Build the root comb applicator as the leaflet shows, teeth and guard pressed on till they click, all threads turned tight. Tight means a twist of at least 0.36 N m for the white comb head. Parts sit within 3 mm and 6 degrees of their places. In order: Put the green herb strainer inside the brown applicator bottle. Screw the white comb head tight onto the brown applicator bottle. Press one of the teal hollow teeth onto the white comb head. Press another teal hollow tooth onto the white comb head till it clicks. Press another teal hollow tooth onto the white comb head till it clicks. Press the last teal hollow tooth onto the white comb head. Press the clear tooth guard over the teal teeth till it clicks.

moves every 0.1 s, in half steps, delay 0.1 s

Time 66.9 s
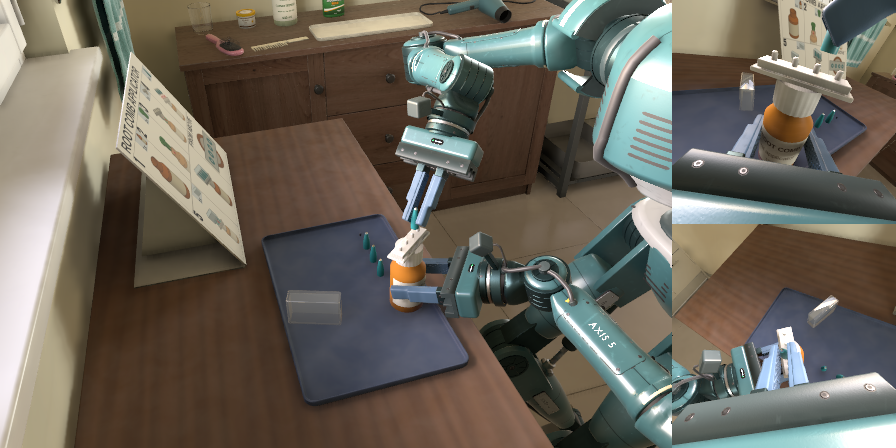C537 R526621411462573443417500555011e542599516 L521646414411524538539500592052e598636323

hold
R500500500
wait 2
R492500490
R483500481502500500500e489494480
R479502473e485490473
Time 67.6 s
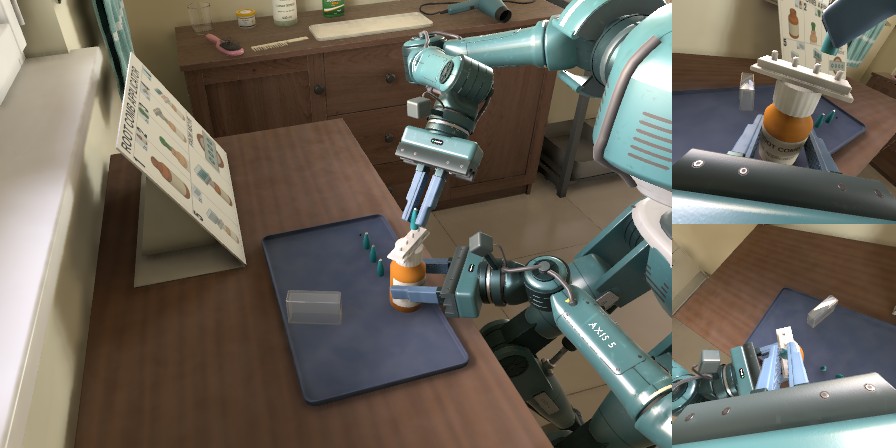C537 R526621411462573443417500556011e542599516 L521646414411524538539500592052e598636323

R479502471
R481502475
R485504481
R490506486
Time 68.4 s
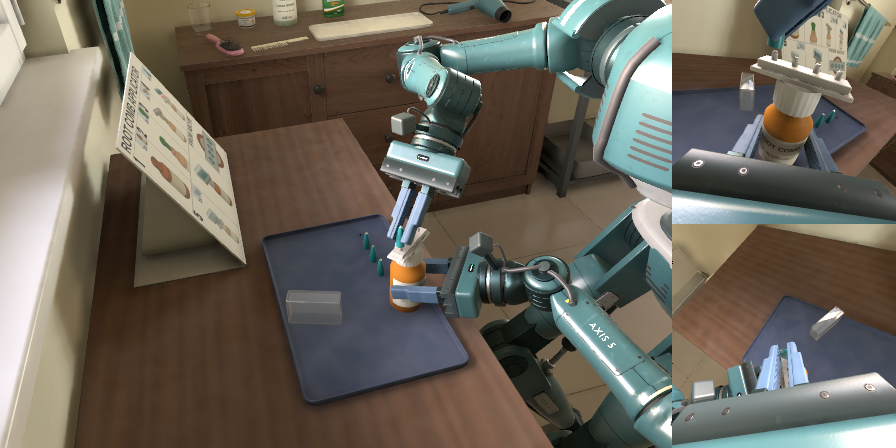C537 R520623403462574444417500555011e539599508 L521646414411524538539500592052e598636323

R500518502
hold
hold
hold
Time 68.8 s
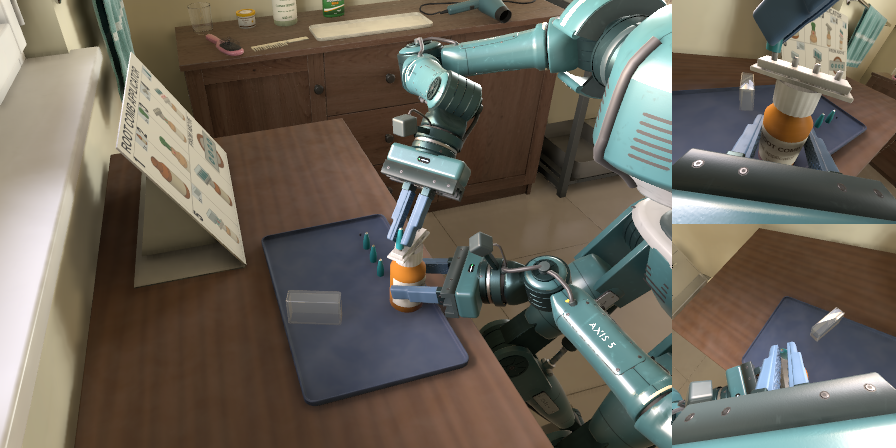C537 R520624403461572443417499555011e539600509 L521646414411524538539499592052e598636323

R500510502
R500504502
R498504500
R498504498
R500504498
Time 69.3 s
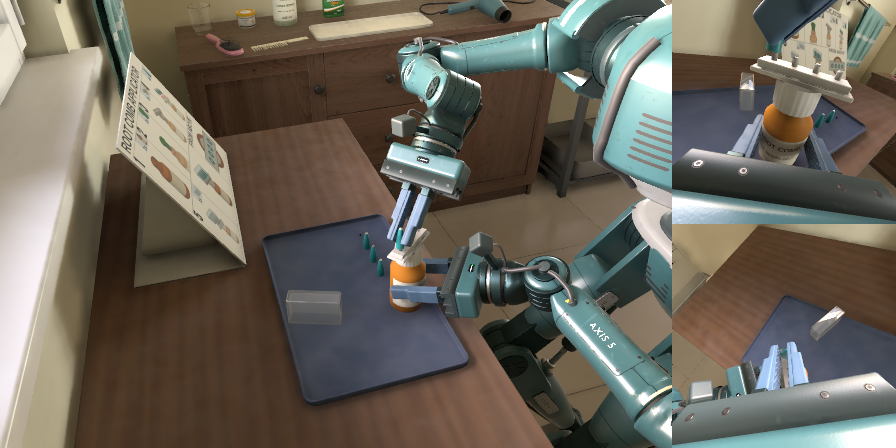C537 R520624403462574444417500555011e539600508 L521646414411523538539499592052e598636323

R502504498
R502504502
R502504504
R500504506
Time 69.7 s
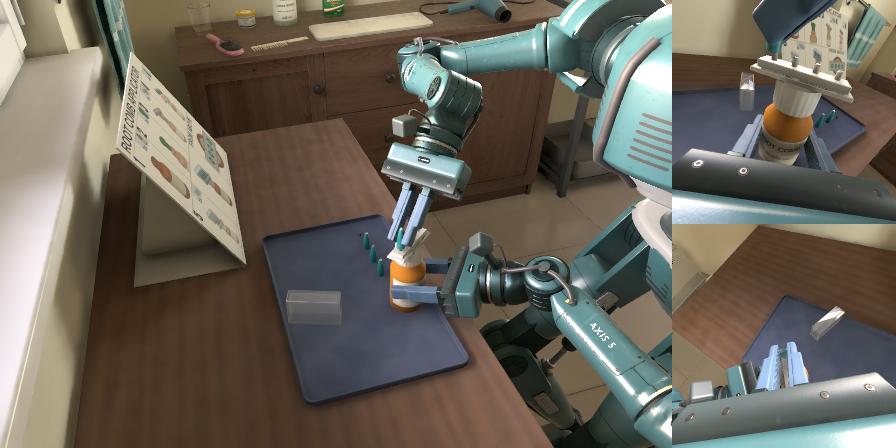C537 R520624403462573444417500556011e539600508 L521646414411523538539500592052e598636323

R496502504
R494502500
R492500498
R494500494
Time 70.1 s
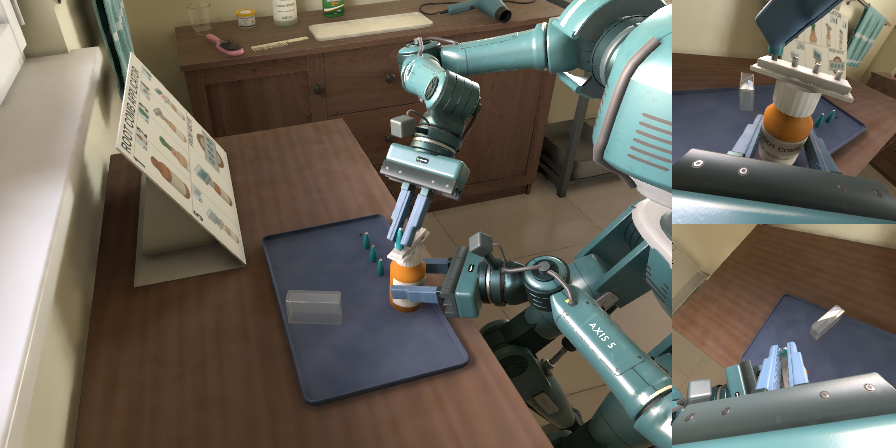C537 R520624404463574444417500555011e539600509 L521646414411524538539500592052e598636323

R498500492
R502500494
R504500496
R504500500
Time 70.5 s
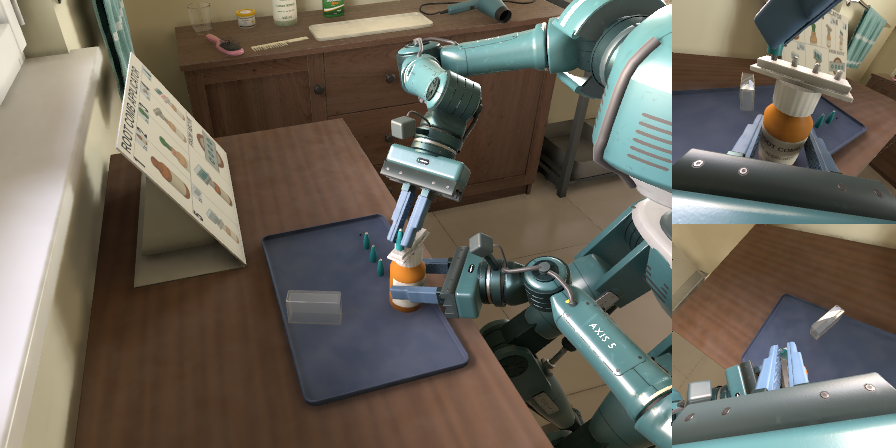C537 R520624403462574445417499556011e539600508 L521646414410523538539499592052e598636323

R504500504498500500500
R500500506
R496502504
R496508500
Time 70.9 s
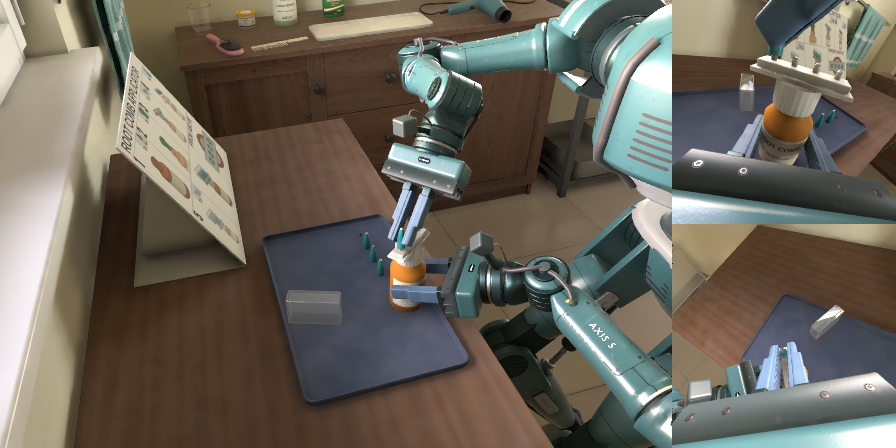C537 R520624404462573444417500556011e539600509 L521646414411523538539500592052e598636323

R498514496
L500510498
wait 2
R500512500
R500516502
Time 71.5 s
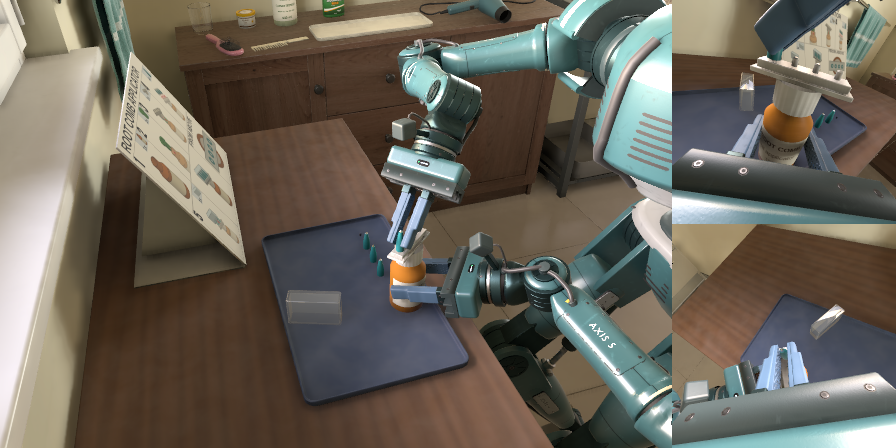C537 R520625404462573444417500556011e539601509 L521646414411523538539500592052e598636323

R500524502
R502532504
R502538504
R502542504
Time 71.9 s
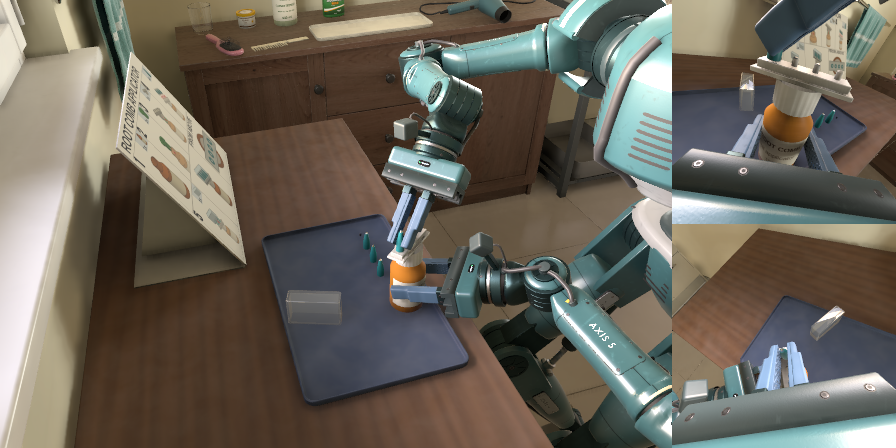C537 R520625404461571442417499556011e540602509 L521646414411523538539500592052e598636323

hold
R500534504
R500520502
R500506500
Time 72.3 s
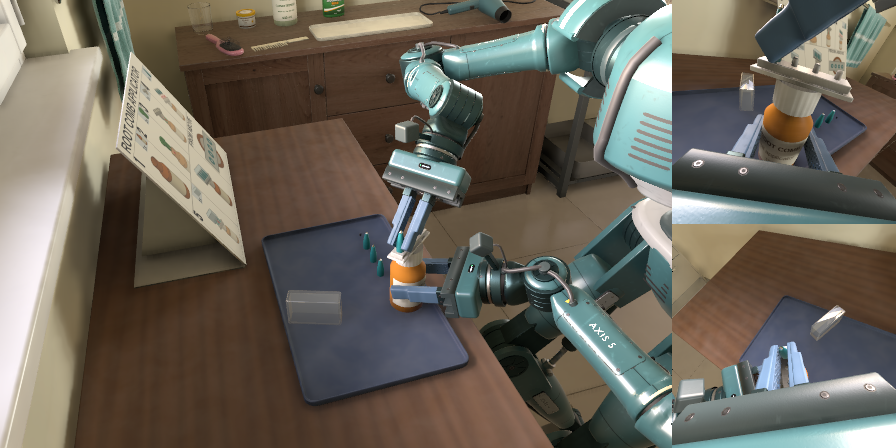C537 R520626404460571441417499556011e540603510 L521646414411523538539500592052e598636323

R498496500
R498490498
R498488498
hold
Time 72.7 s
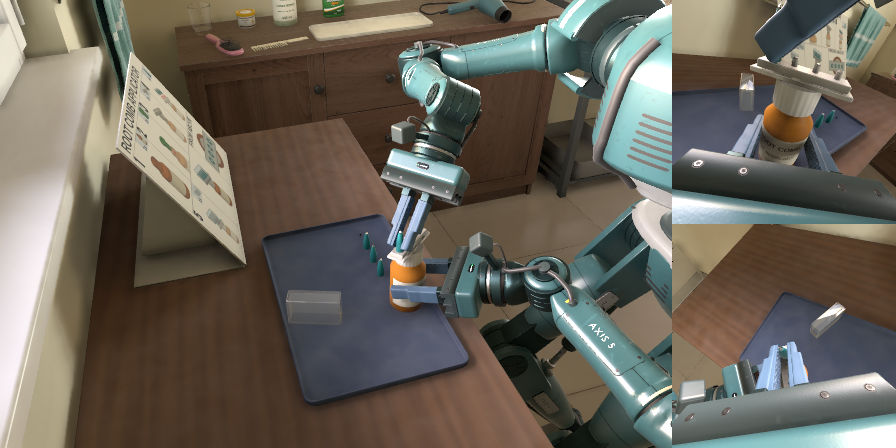C537 R520626404462574444417500556011e540601508 L521646414411523538539500592052e598636323

hold
hold
R500490500498500502512
hold
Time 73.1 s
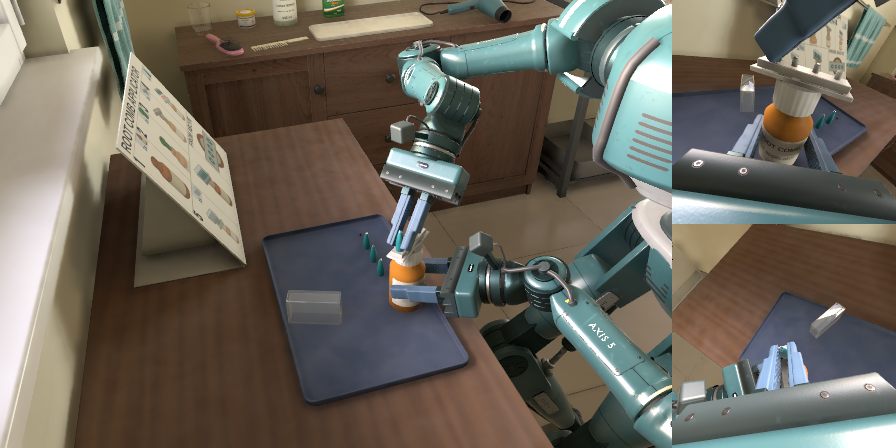C537 R520626404463574444417500556011e539601508 L520646414410523538539500592052e598636323

hold
hold
hold
hold
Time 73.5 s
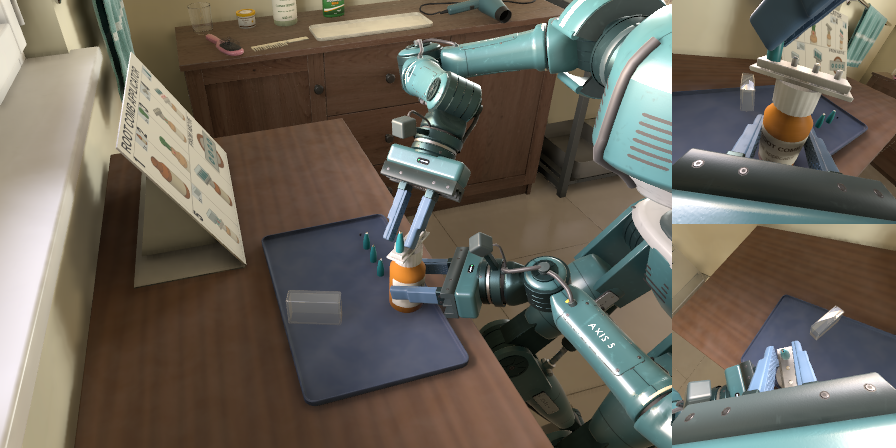C537 R520624403462573444417500556023e539601508 L521646414411523538539500592052e598636323

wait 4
R498502500
hold
hold
hold
R504492508
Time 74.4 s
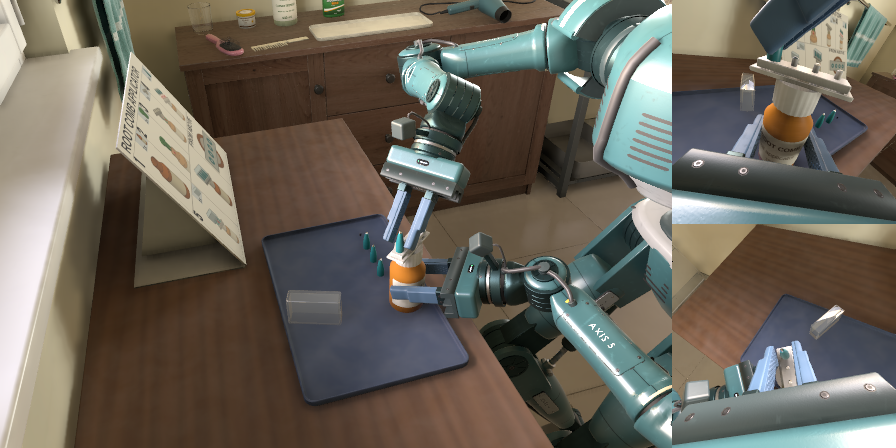C537 R520625404462573444417500556023e539601508 L521646414410523538539500592052e598636323

R509480518
R510468542498496500500
R504466564496492500500e527478573
R493486584498488500500e543482594
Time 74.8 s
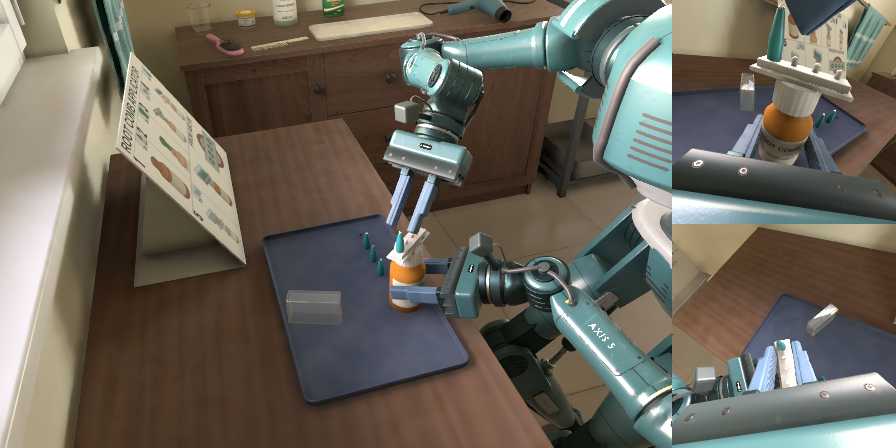C537 R522620410463573443416500554023e540599513 L521646414411523538539500592052e598636323

R481514591502486500500
R475546589506486500500
R473564581510488500500
R473578573510492498500
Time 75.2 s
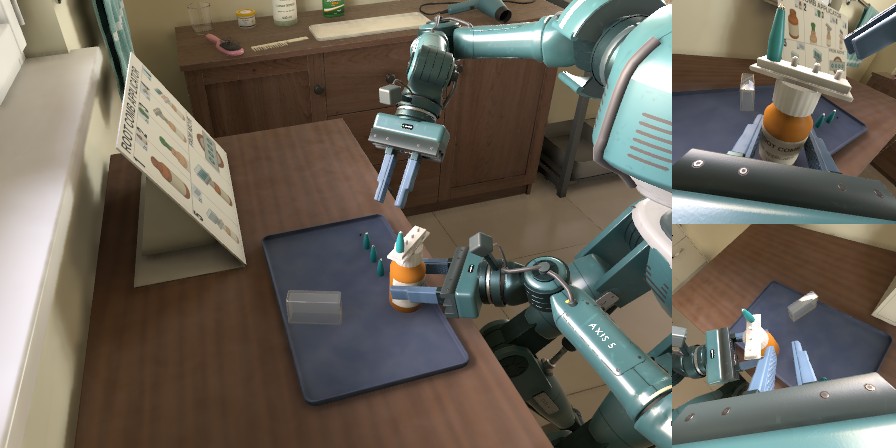C537 R518625428468574441411499546023e551597532 L521646414411523538539500592052e598636323

R474582567
R476580561498498500500
R480572553494500500500 L500510500
R485554537496502500500
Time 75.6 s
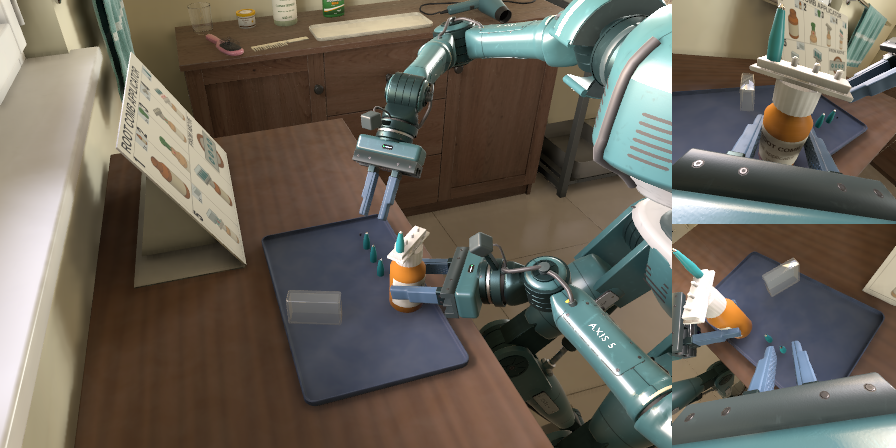C537 R512641442471575441410499543023e561600541 L521646414411523538539500592052e598636323

R491534522496504500500
R494516510498502500500
hold
hold
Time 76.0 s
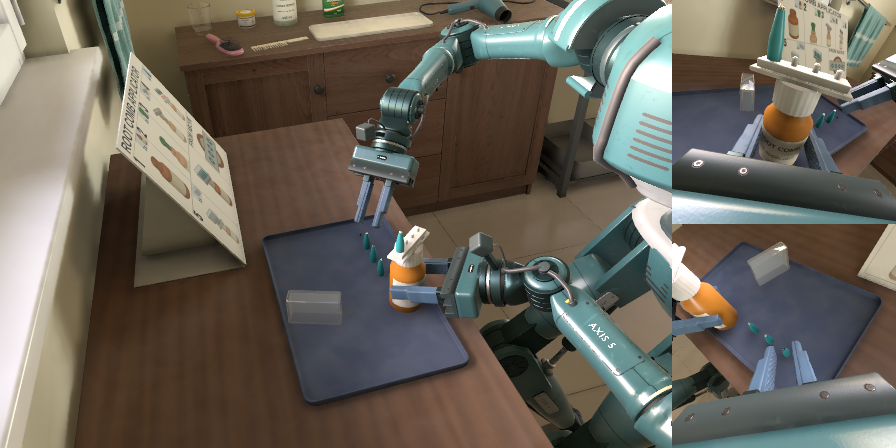C537 R511648446470574440410500544023e566602544 L521646414410523538539500592052e598636323

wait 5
R500500498
hold
R500500500
hold
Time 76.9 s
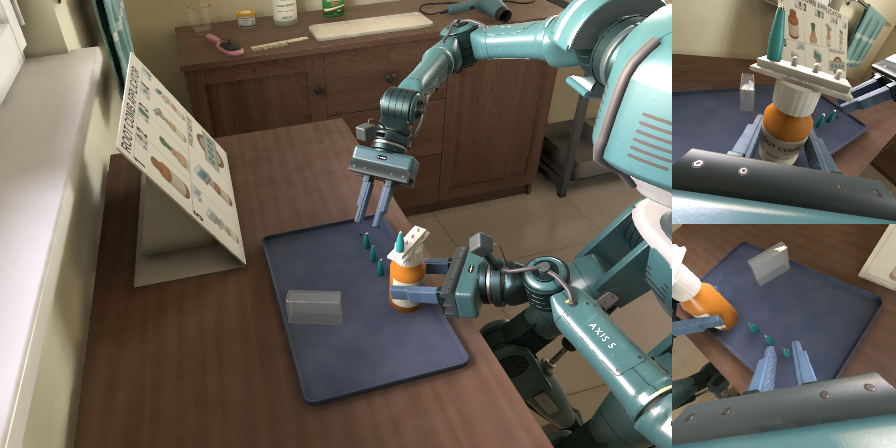C537 R511647446470574440410500544023e565602544 L521646414410523538539500592052e598636323

hold
R500508498
R498520496
R498532492500498500500
R496540490e492510490
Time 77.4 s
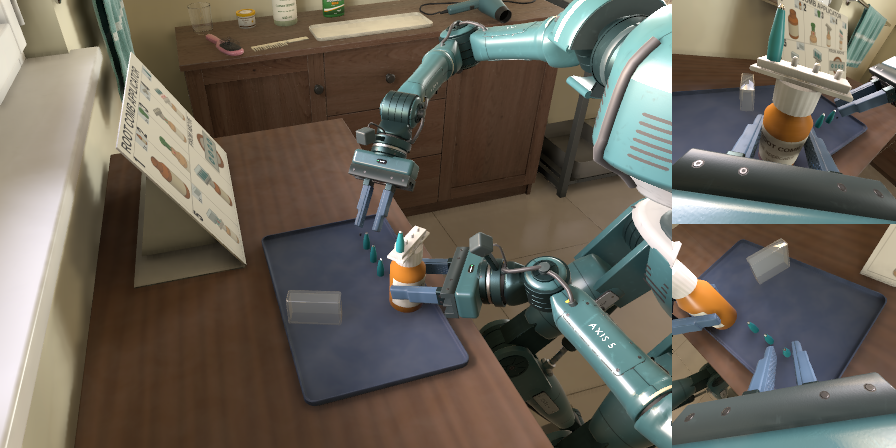C537 R511650445470574440410500544023e565603544 L521646414410523538539500592052e598636323

R496536492
R496524494
R498514498
R500506498500500498500
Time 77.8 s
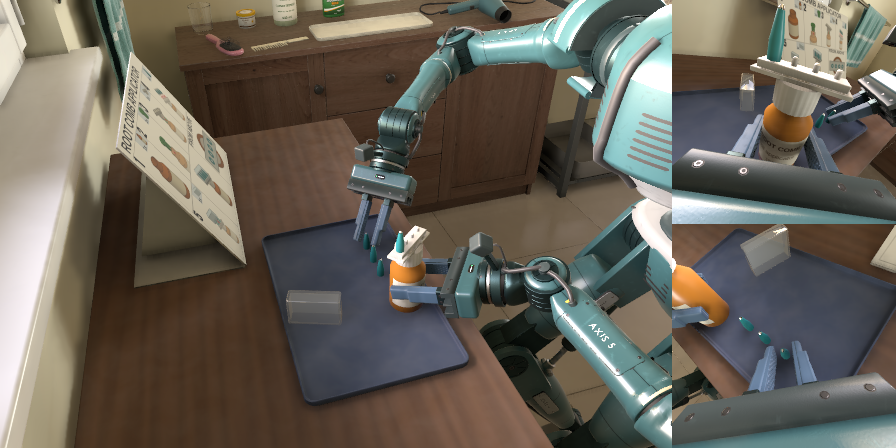C537 R510656443470574439410500544023e564605542 L521646414410523538539500592052e598636323

hold
hold
hold
R500500500500500500477
hold
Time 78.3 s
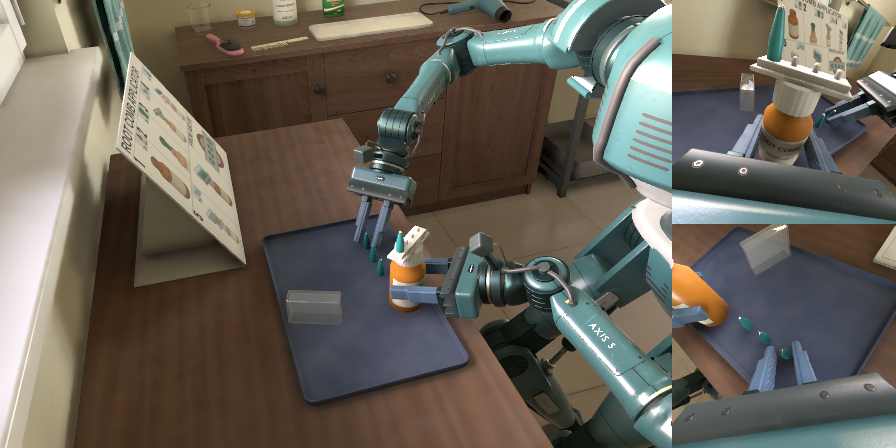C537 R510657443471574439410501544023e564605542 L521646414410523538539500592052e598636323

hold
R500500500
hold
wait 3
R500488500
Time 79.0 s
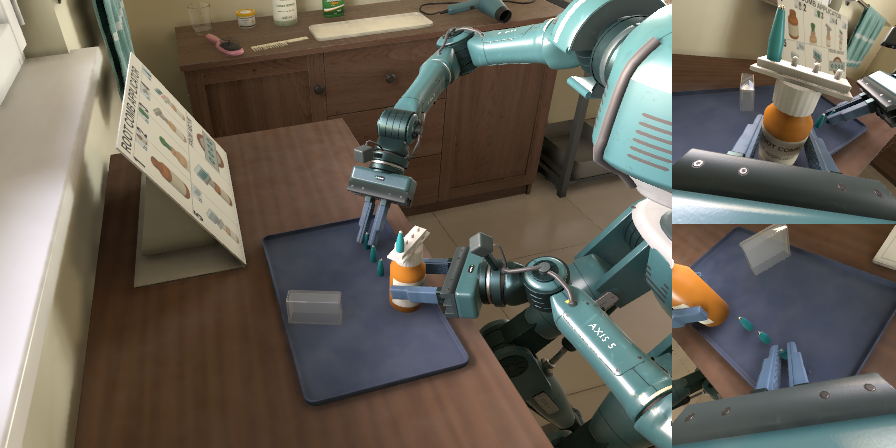C537 R510656443471574439410500544011e564605542 L521646414410523538539500592052e598636323

R500472498
R505450484500502500500
R511434470500504500500
R518422453500504500500
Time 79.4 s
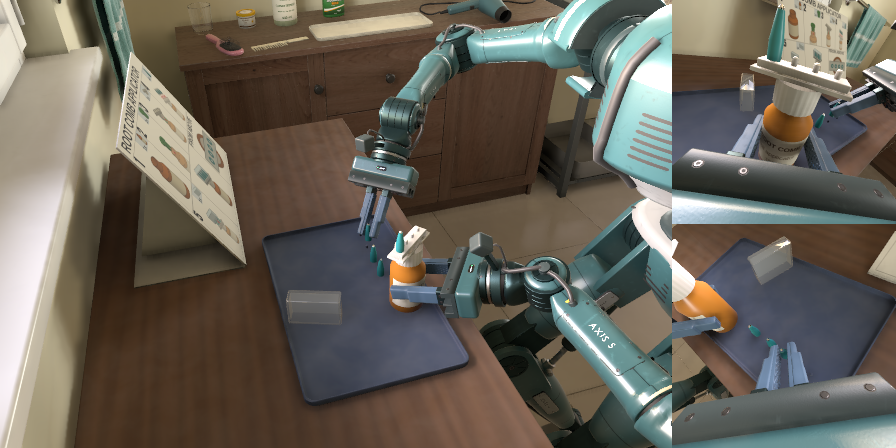C537 R511649441470574440410500545011e563604542 L521646414410523538539500592052e598636323

R522418443500506500500
R524418435500508500500
R528422431500508500500
R529430425498508500500e444482436
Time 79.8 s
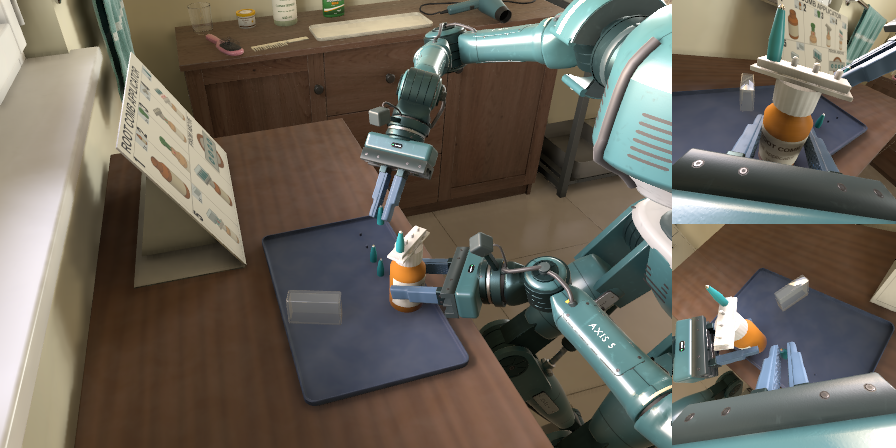C537 R515634431468574441412500548011e555601535 L521646414410523538539500592052e598636323

R531440421498508500500
R531456421500508498500
R527472429500508500500
R514498455500506500500
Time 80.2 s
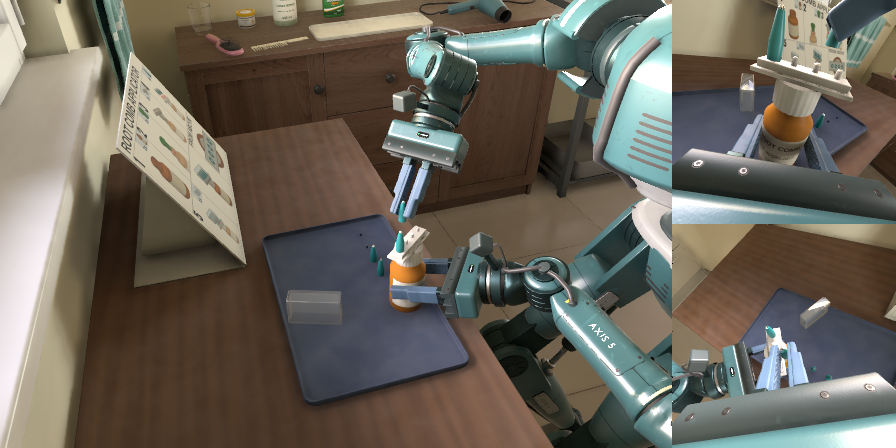C537 R523620413464574443416500554011e544598520 L521646414410523538539500592052e598636323

R505518484
R500518500
hold
R500502500
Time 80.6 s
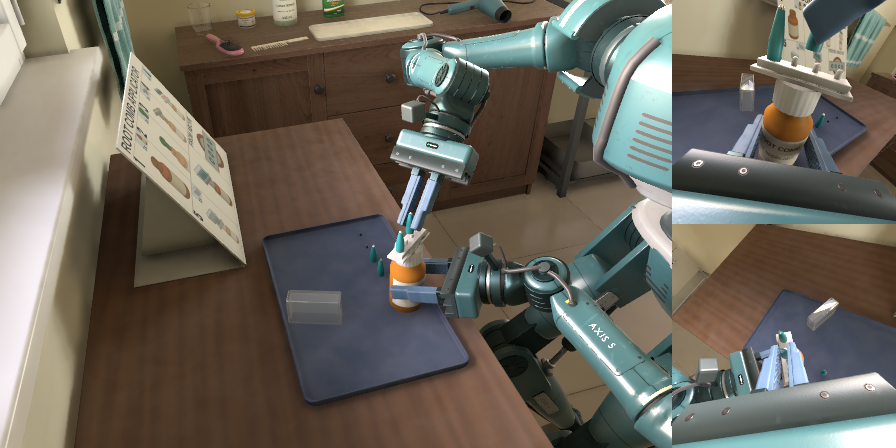C537 R524622410463574444417500556011e541600514 L521646414410523538539500592052e598636323

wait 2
R494502492
R490502486
R492504488
R496508494
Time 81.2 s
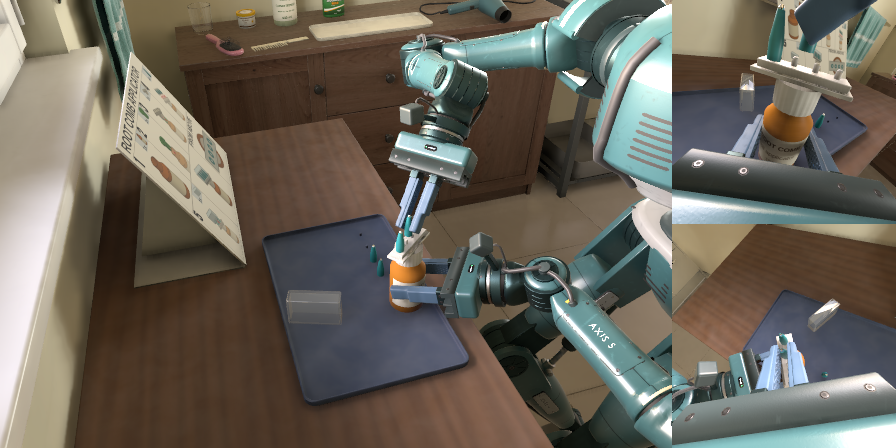C537 R523622408463574444417500556011e541600512 L521646414410523538539500592052e598636323

R498510498
R498510500
R498514500
R498516500
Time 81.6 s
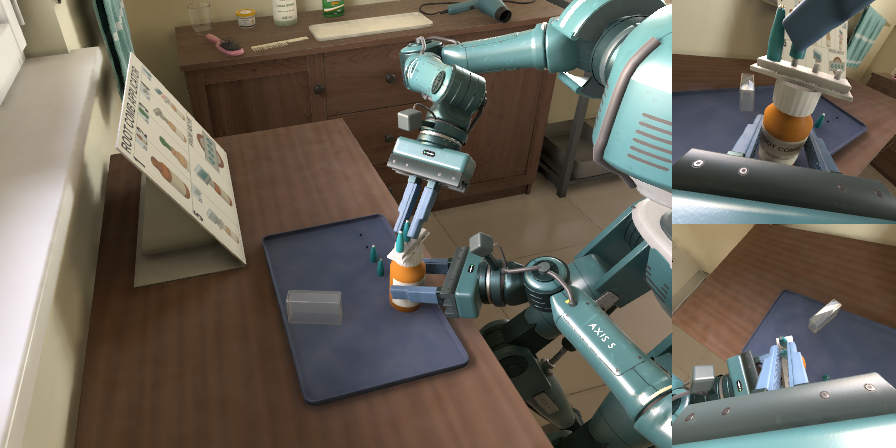C537 R523623407463574444417500556011e541601512 L521646414410523538539500592052e598636323

R500512500
R500508502500500500500
hold
hold
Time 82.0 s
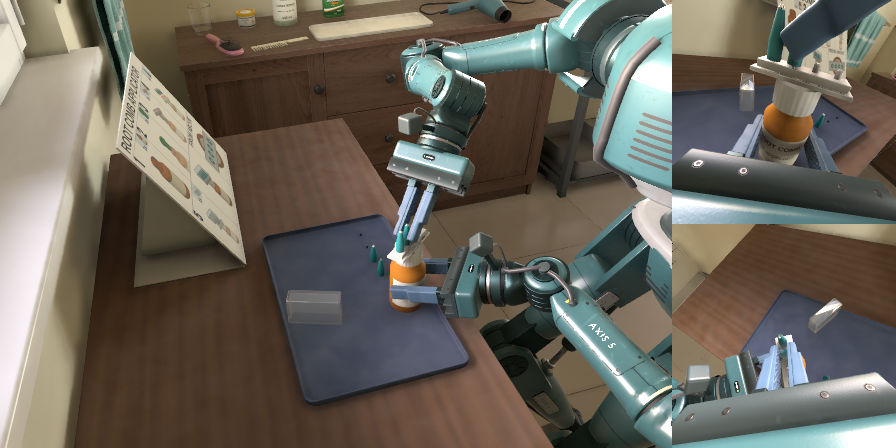C537 R523625407462573443417500556011e541602512 L521646414410523538539500592052e598636323

R500512502
R500518502
R500524502
R502532504
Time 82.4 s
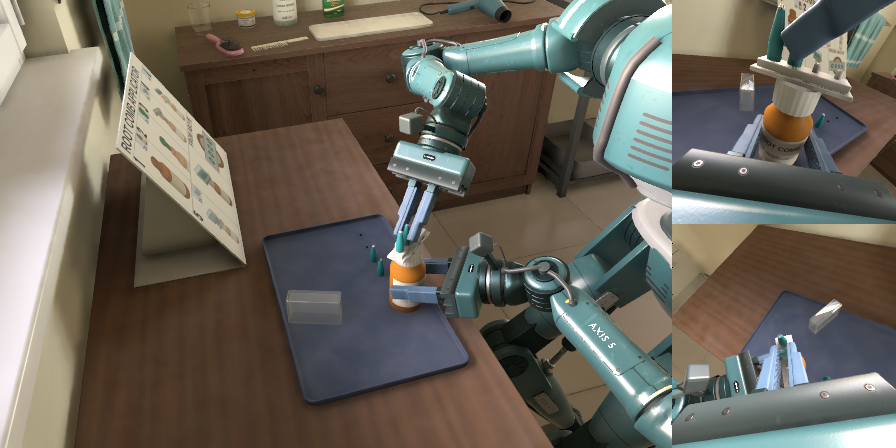C537 R523625407462572442417500555011e541602513 L521646414411523538539500592052e598636323

R502538504
R502542504
hold
R502534504
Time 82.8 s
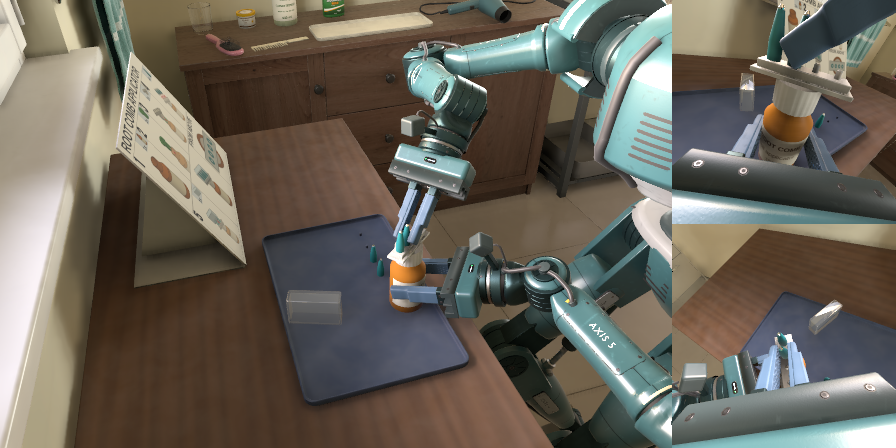C537 R523626407460571441417500555012e542604514 L521646414410523538539500592052e598636323

R500520502
R500506502
R500496500
R500490500
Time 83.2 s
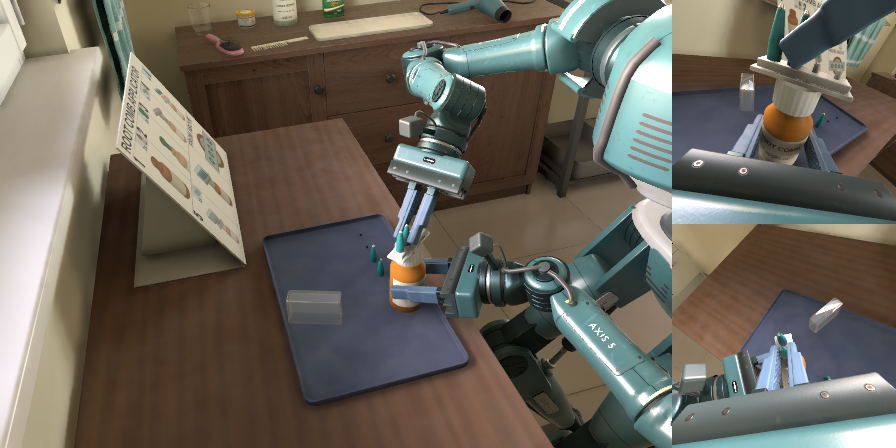C537 R523626407462573443417500556011e542603513 L521646414411523538539500592052e598636323

R500488500
hold
hold
hold
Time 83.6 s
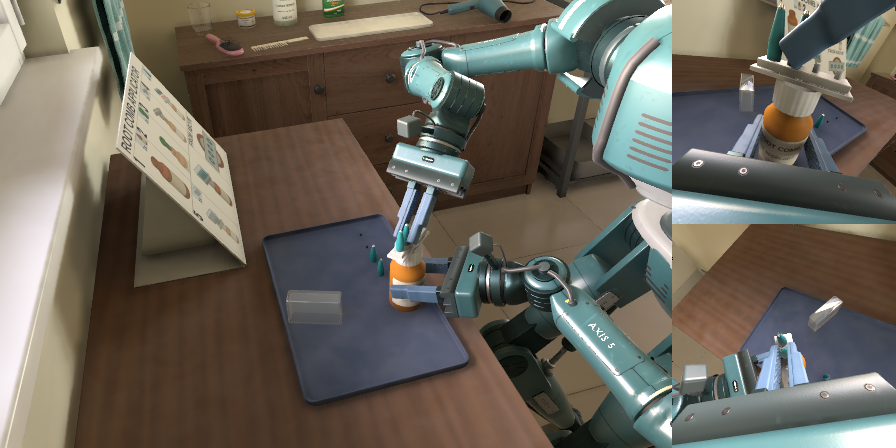C537 R523626407463574444417500556011e541602512 L521646414411523538539500592052e598636323

R500490500498500502512
Re498486502
hold
hold
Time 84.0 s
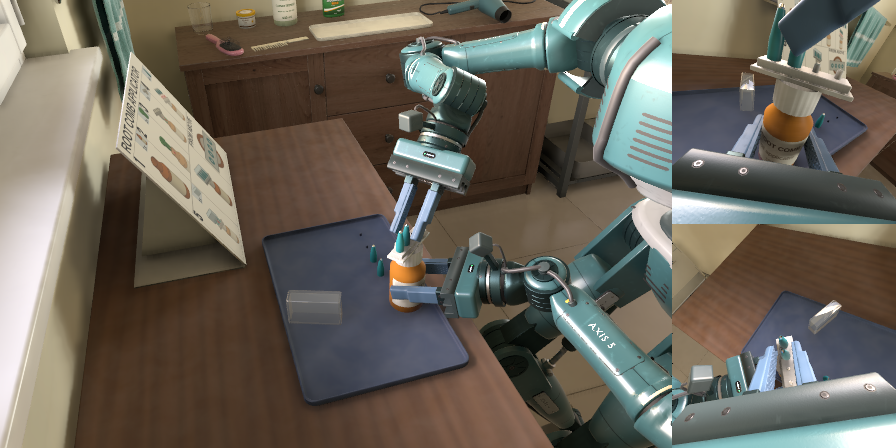C537 R523624407462573443417500556023e541601512 L521646414411523538539500592052e598636323

hold
hold
hold
hold
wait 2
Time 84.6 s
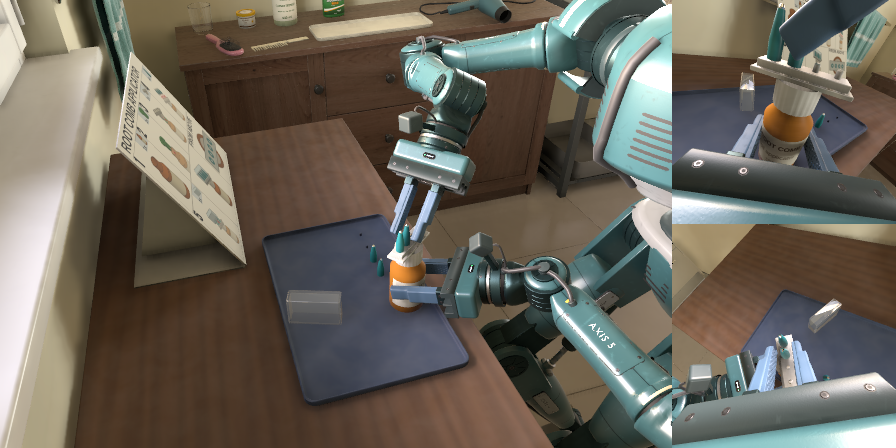C537 R523625407462573444417500556023e541600512 L521646414411523538539500592052e598636323

R498502500
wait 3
R504492508
R509480520
R506472546502496498500
R499476572504490498500
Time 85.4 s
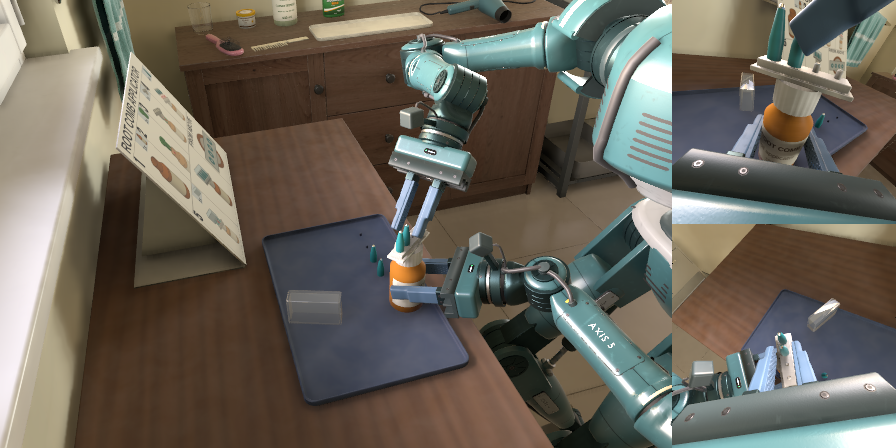C537 R523624409462573444417500556023e541600514 L521646414411523538539500592052e598636323

R487504587502488498500
R477538587500488500500
R471570571500488500500
R468588553498490502500
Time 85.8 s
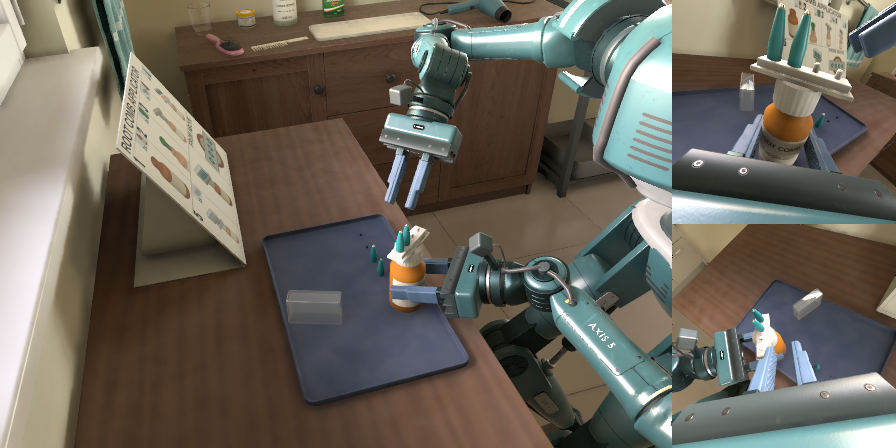C537 R521624426467575442413500549023e551598531 L521646414411523538539500592052e598636323

R469594539498490500500
R473590531500490500500
R481566521500492500500
R488542512500494500500
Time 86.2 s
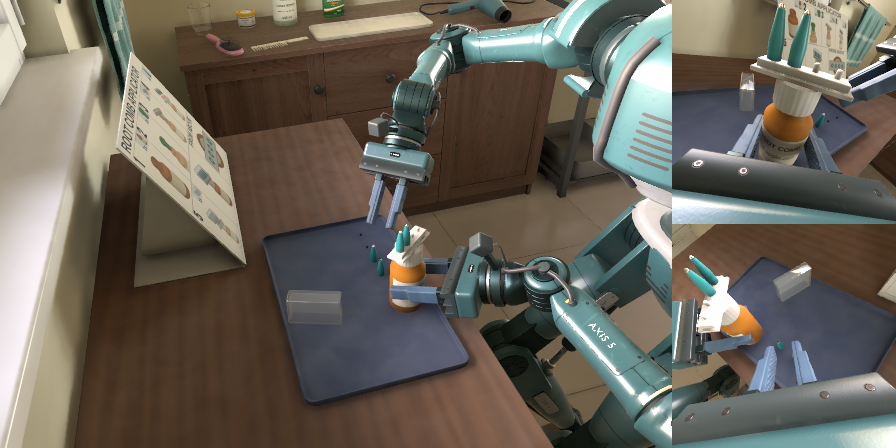C537 R515642435472574439409500542023e559603539 L521646414411523538539500592052e598636323

R494518504
hold
hold
R498500500
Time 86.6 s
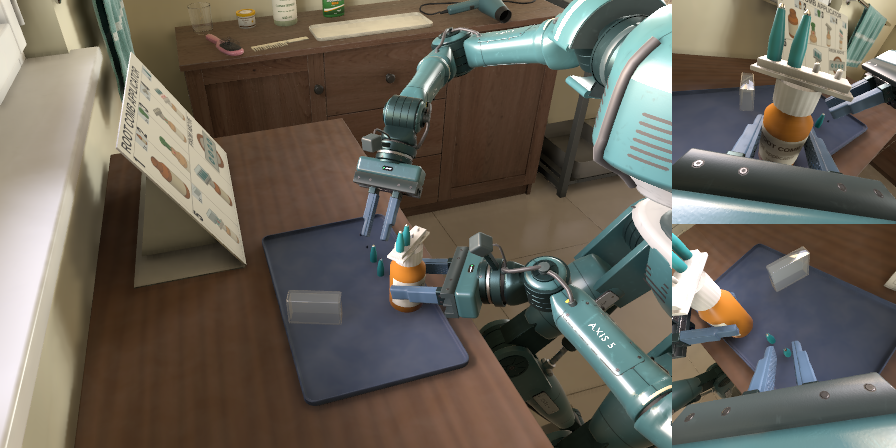C537 R514648436474574438408500540023e561605539 L521646414411523538539500592052e598636323

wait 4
R500510498
R498520496502498500500
R498532494
R496538492e496510490
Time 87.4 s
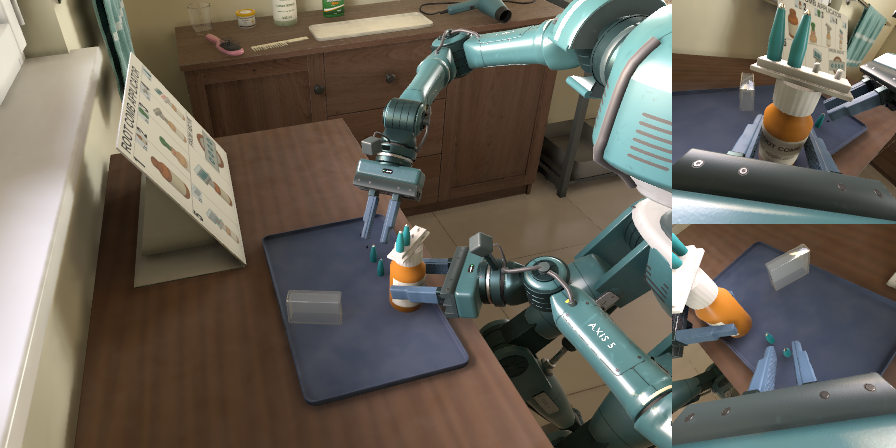C537 R513649436474574438408500539023e560606538 L521646414411523538539500592052e598636323

R498536492
R496524494
R500514498
hold
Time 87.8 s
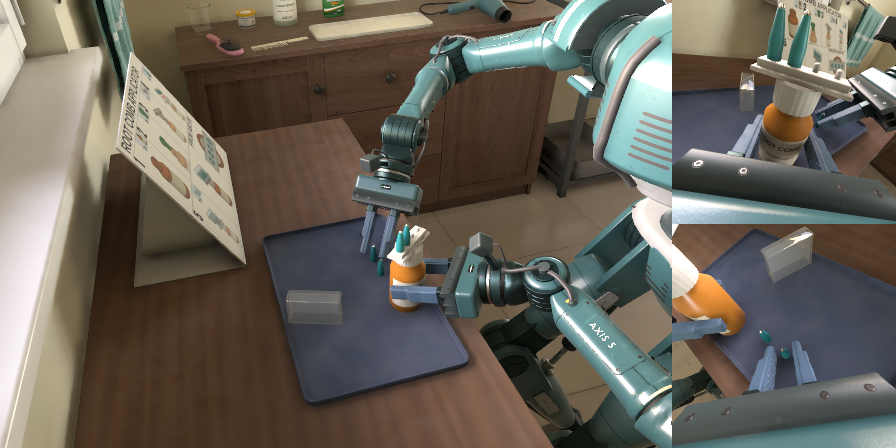C537 R513656435474574438408500539023e560608537 L521646414411523538539500592052e598636323

hold
hold
R498500500500500500477
hold
hold
